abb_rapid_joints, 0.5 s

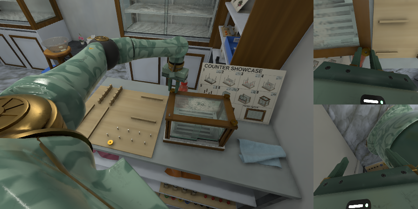R joints -38 9 -10 76 10 -39 5, -9 -254 641, 1 0 -100, -32 95 -1, 110. L joints 85 47 -93 66 118 -97 64, 545 381 1071, 0 0 -100, -27 96 0, 24. Torso joints 476. Base. Camera 87 56 1516, 51 49 -71, 69 -72 0
T_ROB_R: MoveAbsJ [-38.4,8.7,-9.8,75.6,9.8,-39.1,4.6], vmax, fine, tool0;
T_ROB_R: g_MoveTo 110.0;
T_ROB_L: MoveAbsJ [85.2,46.5,-93.2,65.8,118.3,-96.8,64.5], vmax, fine, tool0;
T_ROB_L: g_MoveTo 24.1;
Set_torso [476.1];
Set_base [0.0,0.0,0.0];

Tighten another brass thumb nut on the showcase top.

T_ROB_R: MoveAbsJ [-38.5,8.7,-9.8,75.7,9.7,-39.1,4.6], vmax, fine, tool0;
T_ROB_L: MoveAbsJ [81.4,46.5,-86.1,65.7,116.4,-101.2,2.2], vmax, fine, tool0;
T_ROB_L: g_MoveTo 16.1;
Set_base [-0.2,0.0,0.0];
